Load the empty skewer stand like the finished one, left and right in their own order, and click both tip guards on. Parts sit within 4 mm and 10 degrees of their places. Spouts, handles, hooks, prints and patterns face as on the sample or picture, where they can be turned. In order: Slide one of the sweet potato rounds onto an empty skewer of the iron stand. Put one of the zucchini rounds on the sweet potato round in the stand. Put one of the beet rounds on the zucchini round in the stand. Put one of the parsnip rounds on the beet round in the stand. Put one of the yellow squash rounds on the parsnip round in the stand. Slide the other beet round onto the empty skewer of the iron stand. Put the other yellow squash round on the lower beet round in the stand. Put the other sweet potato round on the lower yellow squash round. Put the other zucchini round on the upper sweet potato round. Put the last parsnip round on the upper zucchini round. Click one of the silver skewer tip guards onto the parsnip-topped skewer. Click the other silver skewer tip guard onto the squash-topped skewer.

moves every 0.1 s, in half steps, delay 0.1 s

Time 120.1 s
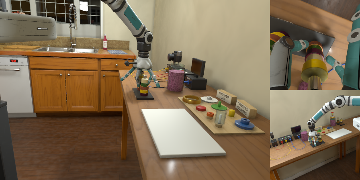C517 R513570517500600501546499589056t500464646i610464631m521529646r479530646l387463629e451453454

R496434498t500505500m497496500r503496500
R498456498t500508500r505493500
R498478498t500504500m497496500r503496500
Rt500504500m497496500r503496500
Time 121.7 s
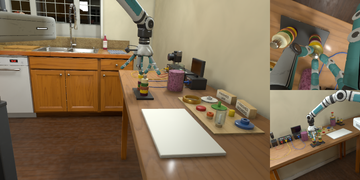C517 R513555516500600500546500589021t500482646i611464631m511515647r489515647l389464631e449443453

Rt500499500m497496500r503496500
Rt500499500m500499500r503496500
Rt500504498m498497498r501498499
Rt500509496i500500499m496495496r502497497l501500501
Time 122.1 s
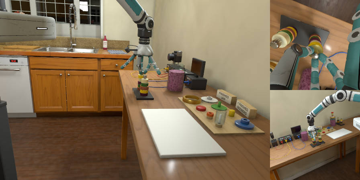C517 R513555516500600500546500589015t500483647i611464631m510512648r491512648l388463630e449443453

Rt500511494i497501503m494493495r504495495l505502504
Rt500508496i494502505m496494496r504495496l508503507
Ri494502505l506502505
Rt500507497i494502504l506502505
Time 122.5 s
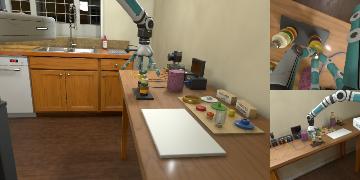C517 R513555516500600500546500589013t500485646i606465635m509512647r491512646l393465635e449443453

Ri495502504l506502505
R496494498i496502503l506502504
Ri495502503l503501502
R498494500i498501501m495494496
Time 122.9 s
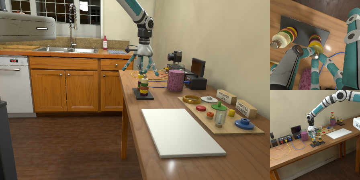C517 R513555516500600500546500589014t500485647i600468640m509512647r491512646l401468641e449442453

Rt500508496i498501501m495493496r504494497
Rt500509495i496501502
Rt500510494m494492495r505493496
Rt500508496i497501501m496494497r504495497l498499499
R496496498t500503499i501500499m499498499r501498499l499500499
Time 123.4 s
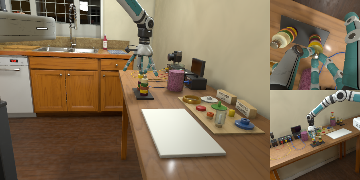C517 R513555516500600500546500589013t500485647i594469643m509512647r491512647l403469642e449443453

Rt500499500i504499498m500501500r500501500l499500500
Rm500501500r499501500
Rt500499500m501501500l503501502
Rr499501499
R498498498t500497499i501500499m502502499r498502499l499500500
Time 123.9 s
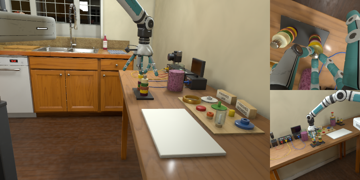C517 R513555516500600500546500589017t500483647i598468641m510513647r490513647l403469642e449442453

Rt500496500m502503500r498503500
Rt500497500i502499499m502503500l496498497
Rt500499500i508497494l491497493
Rt500499499i510496492r499501500l492497494
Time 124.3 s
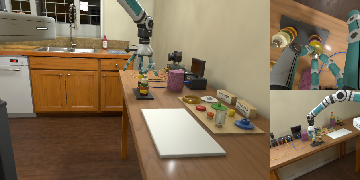C517 R513555516500600500546500589023t500480647i599468640m512516647r488515646l403469642e449442453

R496494498t500496500i510497492m502503500r497504500l487496490
R496488498t500492500i508498494m504506500r496507500l489496491
R496474498t500490500i505498496m506508499r494509500l493498494
R498456498t500490500i502499498m506509500r494509500l496499496
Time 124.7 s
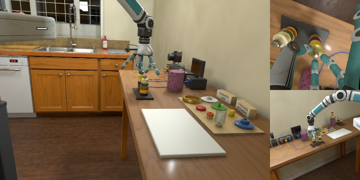C517 R513554516500600500546500589031t500476647i610464631m514519647r486519646l393465635e449442452

R498432498l496499496
R496418498l493498494
R496416498i501500499
R498422500l496499496
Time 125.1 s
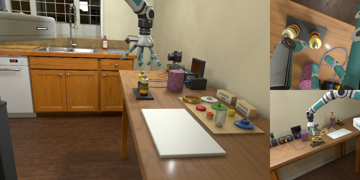C517 R513541516500600500546500589051t500466647i612464630m519527647r481527646l391465633e447434450

R498438500l498499497
R496456498l498499498
R496478498l498499498
hold
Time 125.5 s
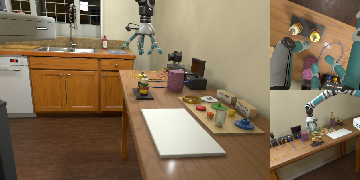C517 R513527516500600500546500589052t500466647i613464629m520527647r480527646l390464632e445427448

R498498498l498499498
hold
hold
hold
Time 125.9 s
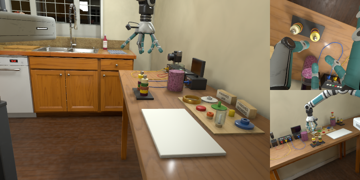C517 R513527516500600500546500589052t500466647i613464629m520527647r480527646l388464630e445427448

hold
hold
hold
hold
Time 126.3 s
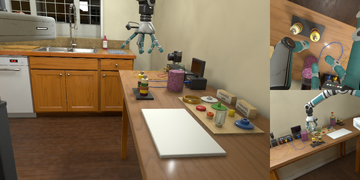C517 R513527516500600500546500589052t500466647i613464629m520527647r480527646l387463629e445427448

hold
hold
hold
hold
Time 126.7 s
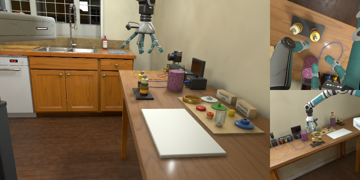C517 R513527516500600500546500589052t500466647i613464629m520527647r480527646l387463629e445427448

done
